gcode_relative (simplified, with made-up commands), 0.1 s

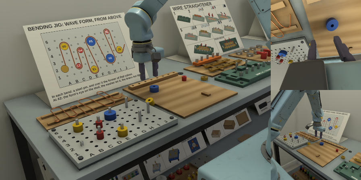R 533 92 81, -1 0 -100, 3 -100 0, 44. Camera -156 589 368, 78 -51 -37, -57 -82 -6

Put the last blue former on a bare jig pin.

G91 G1 X3.1 Y-8.2 Z-7.1
